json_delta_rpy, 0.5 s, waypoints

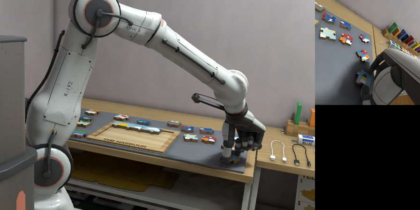R 494 -404 15, 1 -1 -100, 94 -34 1, 22, tips 24 36 155, 24 98 157, 9 61 101, -14 57 90, -30 56 81. Base. Camera -592 -445 434, 93 27 -24, 29 -95 8

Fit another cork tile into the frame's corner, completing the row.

{"arm": {"position": {"x": 13.0, "y": 24.3, "z": 31.6}, "rotation": {"roll": -0.2, "pitch": -0.2, "yaw": 0.3}, "grip": 0.05, "thumb": {"thumb_x": 1.1, "thumb_y": 13.9, "thumb_z": -5.2}, "index": {"index_x": 1.9, "index_y": -13.2, "index_z": -5.3}, "middle": {"middle_x": 0.0, "middle_y": 0.3, "middle_z": -8.3}, "ring": {"ring_x": 0.2, "ring_y": 1.2, "ring_z": -7.7}, "little": {"little_x": 0.2, "little_y": 1.5, "little_z": -6.1}}, "base": {"forward": -0.2, "left": -0.4, "turn_left": 0.0}}
